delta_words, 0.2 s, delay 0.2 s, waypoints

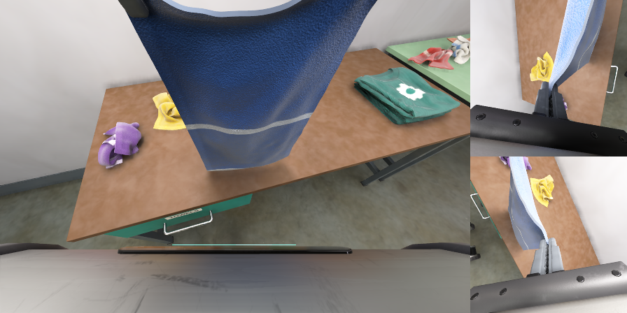R 155 15 228, -41 74 53, 1 -58 81, 3. L -106 50 228, 0 82 58, -1 58 -82, 3. Base. Head 0 58. Camera 1339, 0 85 53, 100 0 0

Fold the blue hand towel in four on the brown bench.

R down 62 away 67 tipnear 1 cw 3 tipright 5 close 2 L right 2 down 44 away 67 tipnear 4 close 3 E500500
